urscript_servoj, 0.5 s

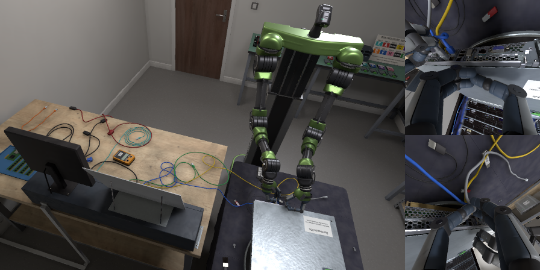R joints -16 26 71 -5 -67 -111, 663 12 921, 4 57 -82, -73 58 36, 0, tips 0 -6 145, 12 4 147, -12 6 147. L joints -13 24 76 -27 -68 -81, 724 80 942, 44 -38 -81, 39 90 -21, 0, tips 0 5 128, 12 -3 126, -12 -3 130. Torso joints 704. Base. Camera 1466 -332 2107, -70 -11 -70, -24 97 8
servoj([-0.2749, 0.4498, 1.2478, -0.0820, -1.1730, -1.9342]) # right
rq_move(255) # right
set_thumb([0.000, -0.006, 0.145]) # right
set_index([0.012, 0.004, 0.147]) # right
set_middle([-0.012, 0.006, 0.147]) # right
servoj([-0.2282, 0.4175, 1.3194, -0.4630, -1.1844, -1.4216]) # left
rq_move(255) # left
set_thumb([0.000, 0.005, 0.128]) # left
set_index([0.012, -0.003, 0.126]) # left
set_middle([-0.012, -0.003, 0.130]) # left
set_torso([0.704])
set_base([0.000, 0.000, 0.0000])

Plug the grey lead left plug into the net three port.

servoj([-0.3350, 0.4881, 1.2230, -0.2467, -1.2326, -1.9018]) # right
set_thumb([0.000, 0.013, 0.134]) # right
set_index([0.012, -0.013, 0.138]) # right
set_middle([-0.012, -0.010, 0.138]) # right
servoj([-0.2224, 0.4141, 1.3015, -0.4494, -1.1672, -1.4140]) # left
set_thumb([0.000, 0.005, 0.129]) # left
set_index([0.012, -0.004, 0.130]) # left
set_middle([-0.012, -0.002, 0.130]) # left
set_base([0.000, 0.000, 0.0002])
